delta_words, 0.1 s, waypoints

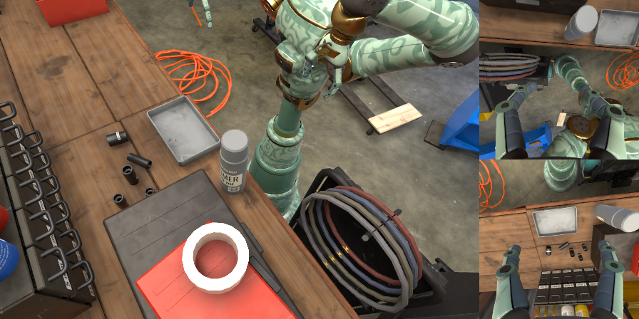R -75 384 629, 0 100 0, 51 0 -86, 83, tips 0 -50 96, 0 49 97. L 161 373 401, -12 99 0, -56 -7 83, 48, tips 0 30 96, 0 -29 97. Camera 815, 4 85 52, 100 -4 0

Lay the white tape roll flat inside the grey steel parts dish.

R right 0 L right 47 down 16 near 93 ccw 6 tipleft 17 close 1t500501500
